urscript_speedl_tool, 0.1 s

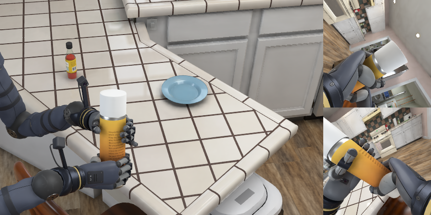R -86 981 965, 29 39 87, 96 -12 -26, 38, tips 15 11 123, 21 66 124, 5 62 125, -12 67 122, -28 76 109. L -93 870 950, 8 -41 -91, -100 -3 -7, 51, tips 15 -7 123, 21 -77 125, 4 -69 125, -13 -73 121, -29 -102 104. Camera 1226, 2 64 77, 100 -3 0

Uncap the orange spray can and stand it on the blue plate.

speedl(in_tool([0.000, 0.000, 0.000, 0.00, 0.00, 0.00]), a=5) # right
rq_move(193) # right
set_thumb([0.000, 0.000, 0.000]) # right
set_index([0.000, 0.000, 0.000]) # right
set_middle([0.000, 0.000, 0.000]) # right
set_ring([0.000, 0.000, 0.000]) # right
set_little([0.000, 0.000, 0.000]) # right
speedl(in_tool([0.002, -0.005, -0.007, 0.00, 0.00, 0.00]), a=5) # left
rq_move(47) # left
set_thumb([-0.008, -0.038, 0.002]) # left
set_index([0.000, 0.042, 0.002]) # left
set_middle([0.000, 0.000, 0.000]) # left
set_ring([0.000, -0.012, 0.003]) # left
set_little([0.000, 0.000, 0.000]) # left
